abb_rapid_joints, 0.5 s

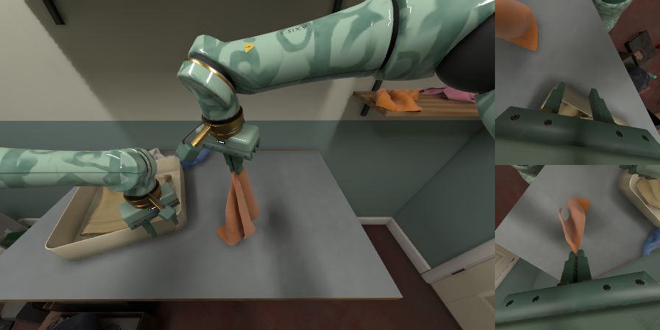R joints 130 2 -106 91 -98 97 -103, 449 27 299, 19 -10 -98, 42 91 -1, 4. L joints 112 53 -117 124 115 -87 135, 393 228 137, -1 0 -100, -66 75 0, 46. Torso joints 330. Base. Head 0 40. Camera 154 0 556, 77 0 -64, 0 -100 0
T_ROB_R: MoveAbsJ [129.9,2.4,-106.5,90.8,-98.5,97.3,-102.6], vmax, fine, tool0;
T_ROB_R: g_MoveTo 3.5;
T_ROB_L: MoveAbsJ [112.1,53.2,-116.7,124.4,114.9,-86.6,135.5], vmax, fine, tool0;
T_ROB_L: g_MoveTo 46.0;
Set_torso [330.2];
Set_base [0.0,0.0,0.0];
Set_head [0.1,40.0];

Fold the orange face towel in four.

T_ROB_R: MoveAbsJ [129.9,2.4,-106.5,90.8,-98.4,97.3,-102.5], vmax, fine, tool0;
T_ROB_R: g_MoveTo 0.0;
Set_base [0.1,0.1,0.0];
